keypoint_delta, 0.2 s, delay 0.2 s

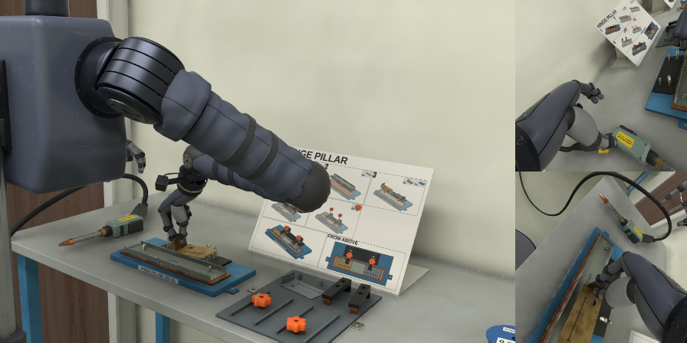R -170 458 1223, 19 98 0, -76 14 63, 0, tips 15 40 123, 22 51 125, 7 52 124, -11 42 56, -22 42 51. L -358 365 1490, 27 96 -9, -94 24 -22, 74, tips 15 -2 125, 23 -91 125, 7 -91 125, -10 -40 66, -22 -39 59. Base. Camera 535, 1 23 97, 100 -3 0

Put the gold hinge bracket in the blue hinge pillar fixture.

R414498554512496503512497502t503526488i498486494m498489494r500500500l501499501 L500500500496502499504499501t500500500m500499500r500500499l500500500 B500500500
